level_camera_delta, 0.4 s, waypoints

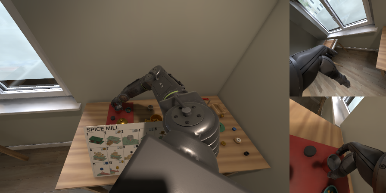R -208 682 548, 0 100 0, -90 0 45, 62, tips 13 2 104, 20 76 105, 5 76 105, -8 34 56, -18 33 50. L -468 197 -61, 0 100 0, 85 0 -52, 81, tips 13 10 103, 18 -89 104, 3 -90 105, -11 -90 102, -24 -88 86. Base. Head -59 46. Camera 1584, 0 72 70, 100 0 0

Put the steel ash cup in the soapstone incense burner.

R501513501500500500491t500504501i500498501m500496500r500500500l500500500 L500500500500500500500 B500500500
